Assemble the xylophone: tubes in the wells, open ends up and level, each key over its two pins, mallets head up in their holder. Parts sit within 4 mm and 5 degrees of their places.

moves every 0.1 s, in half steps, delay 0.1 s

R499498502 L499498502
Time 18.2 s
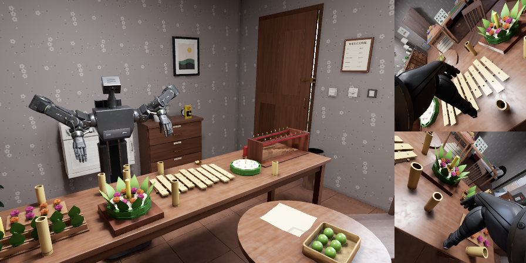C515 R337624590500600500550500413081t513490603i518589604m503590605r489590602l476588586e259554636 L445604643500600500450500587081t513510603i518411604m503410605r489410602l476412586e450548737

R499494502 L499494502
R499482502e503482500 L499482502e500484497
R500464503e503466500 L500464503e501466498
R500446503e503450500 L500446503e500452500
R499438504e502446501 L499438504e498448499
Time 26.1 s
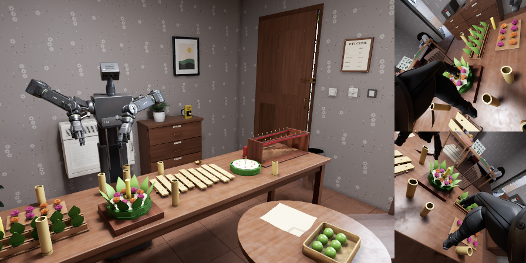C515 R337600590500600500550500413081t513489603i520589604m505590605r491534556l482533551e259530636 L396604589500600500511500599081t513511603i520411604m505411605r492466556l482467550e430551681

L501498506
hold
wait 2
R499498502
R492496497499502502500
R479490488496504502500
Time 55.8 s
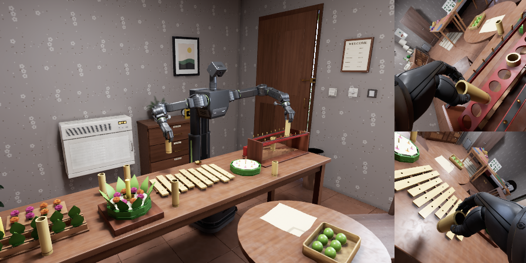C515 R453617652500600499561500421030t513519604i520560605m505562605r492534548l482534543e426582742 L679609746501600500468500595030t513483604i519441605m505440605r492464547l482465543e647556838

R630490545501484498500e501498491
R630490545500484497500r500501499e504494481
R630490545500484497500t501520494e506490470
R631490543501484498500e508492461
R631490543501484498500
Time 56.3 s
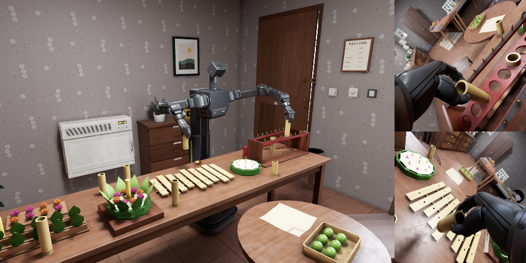C515 R478614661499600499569500428029t513519604i520560605m505562605r492536547l482535543e426580740 L679609746501600500468500595030t513483604i519441605m505440605r492464547l482465543e647556838

R629490542501484498500
R628492544500484497500t501519495
R628492544500484497500e532488420
R628490544501484498500e539486410
R628490544501482498500t500518495i499492498m500490497e549482403
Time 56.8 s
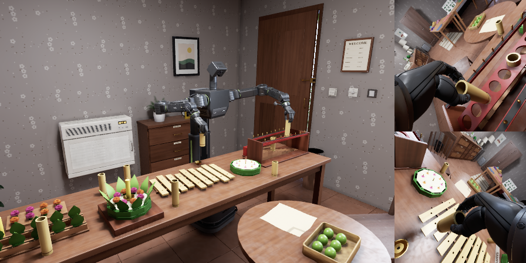C515 R507612670499600499577500436029t513519604i520560605m505562605r492536547l482535543e430577727 L679609746501600500468500595030t513483604i519441605m505440605r492464547l482465543e647556838

R628490544501484498500e563478397
R628490544500484497500t500517495
R628490544500484497500
R627490546500484497500
R627490546500484500500t501519495
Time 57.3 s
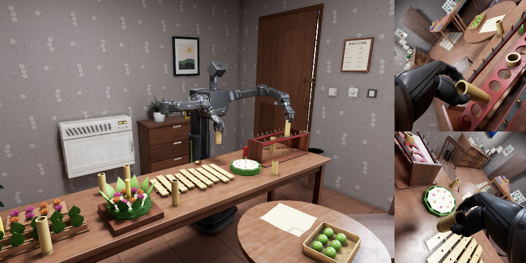C515 R538610680500600500585500447029t513519604i520560605m505562605r492536547l482535543e444572705 L679609746501600500468500595030t513483604i519441605m505440605r492464547l482465543e647556838

R626490543500484500500t501521494i499491498m500489497
R626488543500484500500
R626490543500484497500e628470436
R626490543500484497500
R626490543500484497500 L498498503
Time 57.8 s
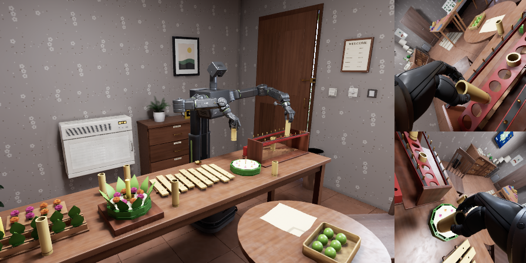C515 R566609690499600500591501458029t513519604i520560605m505562605r492536547l482535543e470566687 L679609746501600500468500595030t513483604i519441605m505440605r492464547l482465543e647556838

R626490543501484498500
R626490543501486498500
R626490543498486499500t501520494i499492498e637482494
R628488541498484499500e634482504
R626490540500484497500e632488515
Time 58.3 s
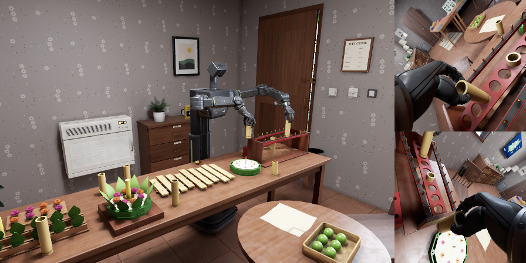C515 R594607699499600500595501469029t513519604i520560605m505562605r492536547l482535543e500561681 L679609746501600500468500595030t513483604i519441605m505440605r492464547l482465543e647556838

R623498540500484497500e624498522
R608528535500488497500e610518524
R586558527500490497500e587530522
R553576515500494497500
R523572506
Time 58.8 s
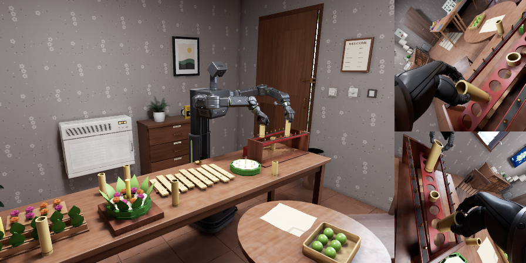C515 R620610708499600500598501479029t513520604i520560605m505562605r492536547l482535543e526562685 L679609746501600500468500595030t513483604i519441605m505440605r492464547l482465543e647556838

R504548498
hold
hold
hold
hold
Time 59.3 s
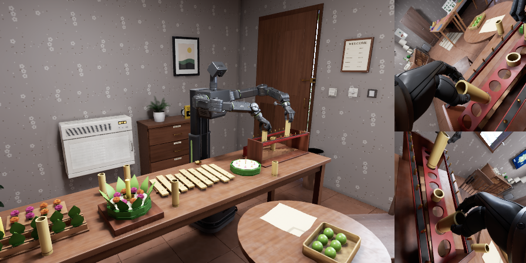C515 R623620709500600500598500480029t513520604i520560605m505562605r492536547l482535543e529567686 L679609746501600500468500595030t513483604i519441605m505440605r492464547l482465543e647556838

hold
R496498499
R494498498
hold
hold
hold
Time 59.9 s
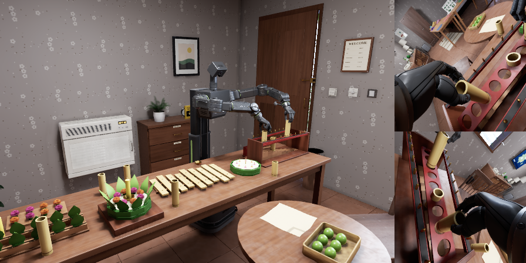C515 R623620708500600500598500480029t513520604i520560605m505562605r492536547l482535543e529567686 L679609746500600500468500595030t513483604i519441605m505440605r492464547l482465543e647556838

R496502502497500500500 L494500501500500497500
R495502504494500501500 L491502499
R495504507494500501500 L491504499498500496500
R497504505 L493506500500500497500
R496506502497500500500 L496508502
R497506500 L497510500
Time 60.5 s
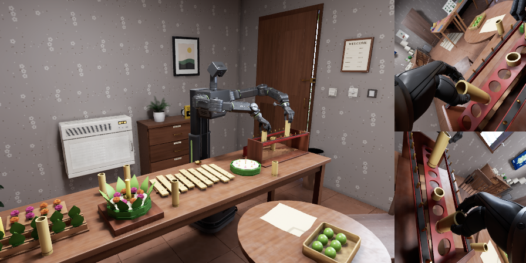C515 R622621709500600497598500480029t513520604i520560605m505562605r492536547l482535543e530567686 L678610745502600499468502595030t513483604i519441605m505440605r492464547l482465543e647556839

R497508500 L497514500
R497510500 L497514500
R497514500 L497510500
R497514500
R497512500
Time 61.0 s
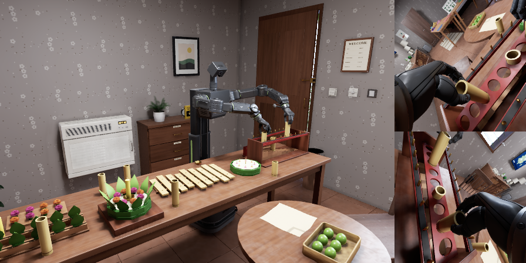C515 R622623709500600497598500480029t513520604i520560605m505562605r492536547l482535543e530568686 L678613745502600499468501595030t513483604i519441605m505440605r492464547l482465543e647557838

Rt502520494i498491498m501488496
Lt501486497i500504499
hold
hold
R496498499t502522493i499490498 L497498500
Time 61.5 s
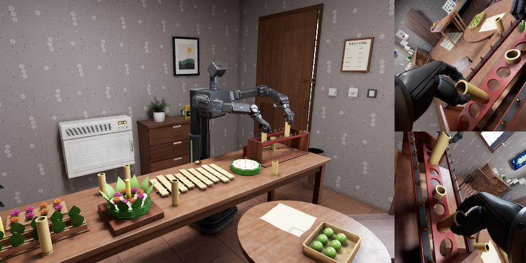C515 R623624709500600496598499480029t513519604i519560605m506562605r492536547l482535543e530568687 L678613746502600499468501595030t513483604i520441605m505440605r492464547l482465543e647557838

R496490499500502500500
R496490499500516500500 Lt501485496i499505499
R497490500500532500500
R499492502500544500500
R499494502500548500500t503520494i498491498e530490514 Lt501483496i500506499m500511497
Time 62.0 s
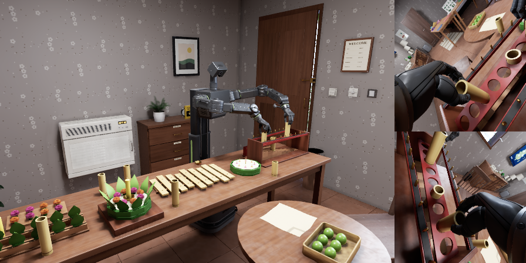C515 R622623709499600497596500473029t512519604i520560605m506563605r492536547l482535543e531568687 L678613745502600499468501595030t513483604i520441605m505440605r492464547l482465543e647557838

R499496502500548500500t504519495i498492499 Lt501481495i499507498m500511496
R497500500500546500500t503518495m499489496e528486515
R497508500500532500500e527490514
R497516500t501517496m500490497e516490509 Li499507499
R497512500t500516496i499493498 Lt501480495m499512496
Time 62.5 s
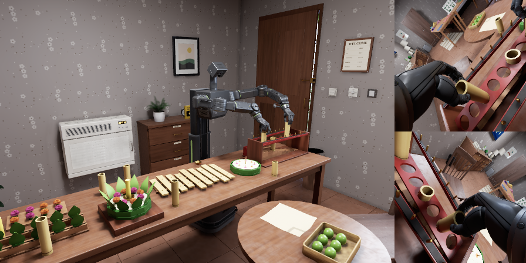C515 R622623709498600498583500444029t514519604i519560606m506562605r492536547l482535543e536566690 L678613746502600499468501595029t513483604i520441605m506440605r492464547l482465543e647558838

Rm500491497
hold
Rt500518495 Lt501482496i500506499m500511497
Rt500520494i500492498m500489496 Lt500484497m500510497
Rt500522493i500491498 L497502500t500485497i500505499m500509497
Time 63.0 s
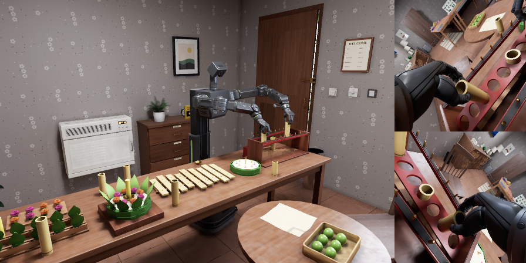C515 R622625709498600497580500440030t514519604i519560605m505562605r492536547l482535543e537565690 L678613746502600499468501595029t513483604i520441606m505440605r492464547l482465543e647557838

Rm500488496 L497520500t500487497i499504499m500509497
R497502500 L496544502t500488497i499503499m500508497
R497518500 L497568500t500489498
R498538499498500499500 L497584500
R498552499 L497586500t500484497i499505499m500510497
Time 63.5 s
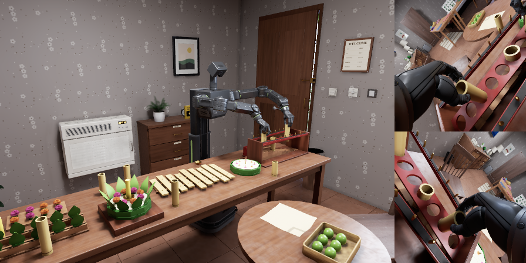C515 R622626709498600497580500441029t513519604i520560605m506562605r492536547l482535543e537566690 L678619746502600500468501595030t513483604i520441605m505440605r492464547l482465543e648560838

R497558500t501520494m500489496 L496580499500500500500t501482496i499506499m500511497e502530480
R497548500 L494562501t501481495
R497536500t501515497i499494499m500492498 L496540502t501486497i499505499m499508497
R497518500t500505499i500498500m500497500 L496520502500500500500t500496499i500502499m500503499
Rt500499500i500501500m499500500 Lt500501500i500499500m500500499
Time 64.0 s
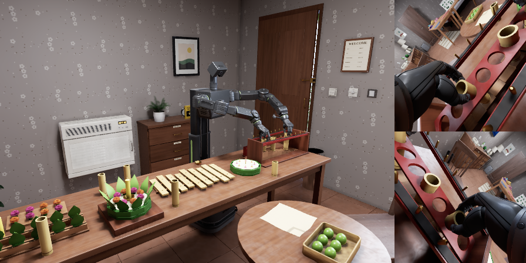C515 R623637709498600497580499441029t513519604i520560605m506562605r492536547l482535543e539572691 L678636746502600500468501595030t513483604i520441606m506439606r492464547l482465543e648566835

Rt500499500i500501500m500501500 Lt500502500m500499500
Rt500498500i500502500m500502500 Lt500502500i500498500m500498500
Rt500498500i500503500m500502500 Lt500502500i500497500m500497500
Rt500494500i500505500m500505500r500499501l500500501 Lt500505500i500493500m500495500r500501501l500500501
Rr500498503l501498502 Lt500504500r500500503
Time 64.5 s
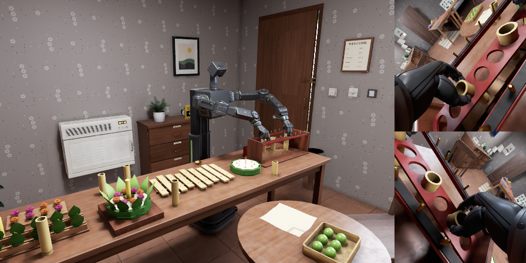C515 R623638709498600497580499441035t513516604i520562605m506565605r492536547l482535543e539573691 L678637746502600500468501595035t513486604i520439605m505437605r492464547l482465543e648567835

R497498500m500501500r500499505l500499504 Lt500502500r500502505l500502504
Rl500499503 Lr500501503l500501503
R497494500i500501500m499499500r500500502 L497494500r500502503l501502505
R497472500r500500502l501499504e501480498 L497470500r500501503
R497442498 L501442498500498500500t500502500i500498500m500498500l501501503
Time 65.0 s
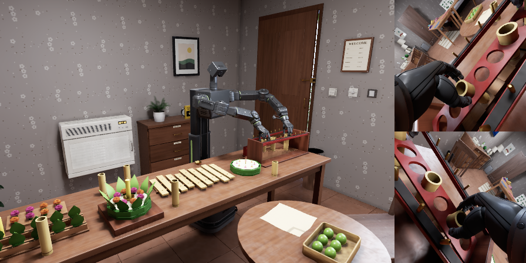C515 R623638709498600497580499441043t513511604i520566605m506567605r492534552l482533546e539573691 L678637746502600500468501595043t513489604i520433605m505433605r492466552l482467547e648567835

R494414481 L522422493500486500500
R489400460501502498500t499498500i500502500m500502500r500500502 L546422486499472502500m500498500r500500502e496468478
R481418426 L565440480500460503500
R476450395501504498500 L576458475500454503500
R473478376502506501500r500500501 L580474473502452501500
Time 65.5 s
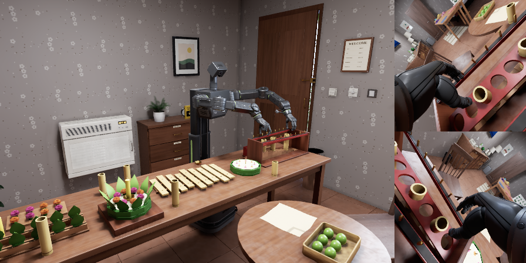C515 R622621703499600497580499440046t513510604i520568605m505569605r492534554l483532550e534564688 L685623744501600500456501590047t513491604i520431605m505431605r492467555l482468550e648561833

R471492367501506498500e454500482 L580478473500452500500
R471496367501506498500 L568482480501458498500
R470498369 L552484485498466499500
R470498369500506500500 L530490492500480497500
R470498369500506500500
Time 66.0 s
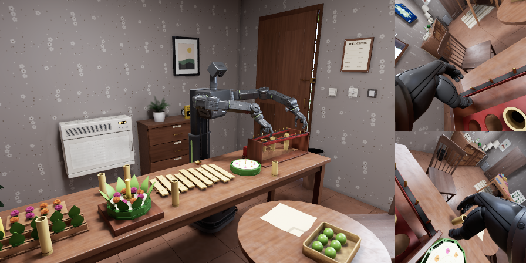C515 R617619677499600499578500437047t512509604i520569605m505569605r492534555l483532550e523564684 L700619739499600500431499572047t513491604i520431605m505431605r492467556l482468550e646561819

R470498369501506498500 L503498500
R470500369e504516501
R470500369500506497500e519518504
R473498376e533520509
R477498393498506499500e545522512
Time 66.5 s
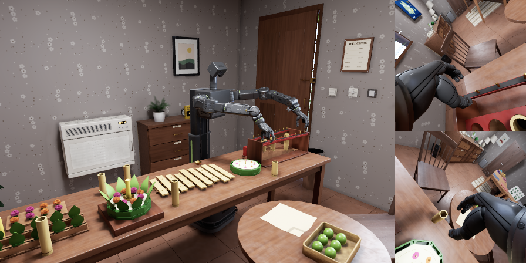C515 R611619645500600500575500434047t512509604i520569605m505569605r492534555l483532550e521567683 L703618738500600500426500568047t513491604i520431605m505431605r492467556l482468550e646561817

R483498417e547518516 L498498503
R487500452
R494500481
hold
hold
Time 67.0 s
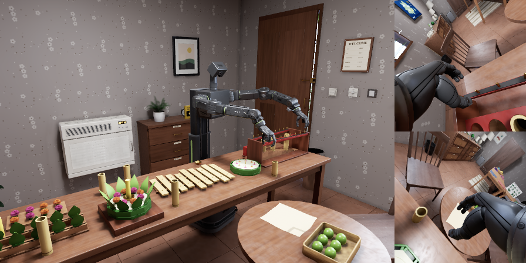C515 R607619628500600500574500432047t512509604i520569605m505569605r492534555l483532550e527570685 L704618738500600500426500568047t513491604i520431605m505431605r492467556l482468550e646561817

hold
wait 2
R498498506
R497498508
hold
hold
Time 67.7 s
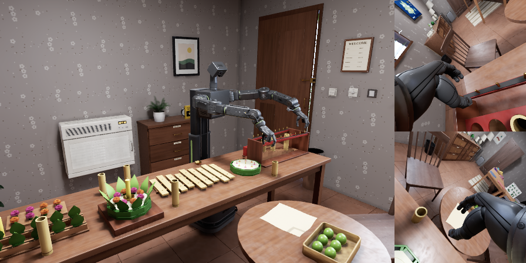C515 R608619628500600500574500432047t512509604i520569605m505569605r492534555l483532550e527570685 L704618738500600500426500568047t513491604i520431605m505431605r492467556l482468550e646561817

hold
hold
B499496500
B498490499
R496498502 B497481497
B496473496
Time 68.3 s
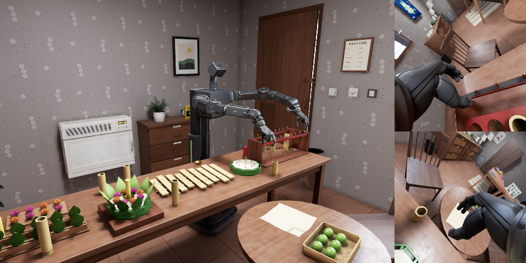C515 R607619628500600499574500432047t512509604i520569605m505569605r492534555l483532550e526570684 L703618738500600500426500568047t513491604i520431605m505431605r492467556l482468550e644561816

B494465495
B492458494
B491452493
B491446493
B490441492
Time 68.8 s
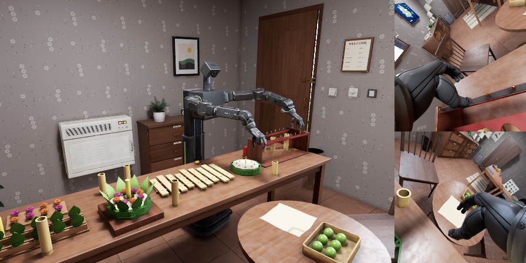C515 R587619614500600500572500431047t512509604i520569605m505569605r492534555l483532550e508570672 L685618722500600500428500569047t513491604i520431605m505431605r492467556l482468550e629561802

B489437491
B488434490
B487431490
B487430490
B487429491
